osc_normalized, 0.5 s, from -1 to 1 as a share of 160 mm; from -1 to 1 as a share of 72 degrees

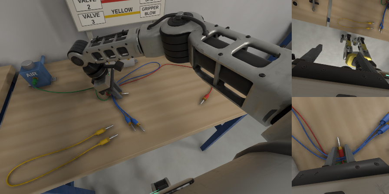R 483 -42 16, -8 -37 -93, -97 22 0, 26. L 199 277 351, 0 0 -100, 0 -100 0, 110. Base. Head -20 52. Camera 111 -26 436, 58 -21 -78, -34 -94 0

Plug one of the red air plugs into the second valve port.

[0.008, 0.056, -0.004, 0.000, 0.000, 0.000, 0.52, 0.000, 0.000, 0.000, 0.000, 0.000, 0.000, -1.00, 0.000, 0.000, 0.000, 0.000, 0.000]
